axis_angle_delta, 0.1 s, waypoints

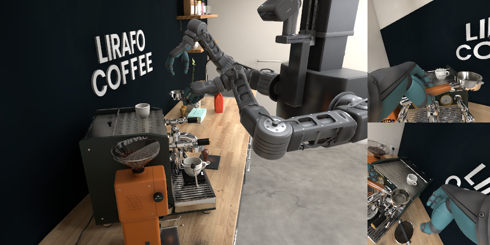R 434 -421 545, 0 1 -100, 100 0 0, 49, tips 15 15 124, 21 79 125, 4 79 125, -12 80 122. L 468 -203 461, 39 -47 -79, -91 -8 -40, 13, tips 14 -27 124, 23 -58 125, 6 -54 125, -10 -43 56. Base. Camera 814 801 800, -28 -88 -38, -95 32 -4

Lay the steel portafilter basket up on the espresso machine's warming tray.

right position: -0.3 -2.4 0.4; rotation: -0.83 0.43 -0.36 0.5; gripper: 4.9; thumb: 0.0 0.0 0.0; index: 0.0 0.0 0.0; middle: 0.0 0.0 0.0; ring: 0.0 0.0 0.0
left position: 4.3 4.4 1.7; rotation: -0.12 -0.02 0.99 16.4; gripper: 0.0; thumb: 0.7 -2.3 -0.7; index: -0.1 0.9 -0.3; middle: 0.0 0.6 -0.4; ring: 0.0 0.1 0.1
base: 0.0 0.0 0.0
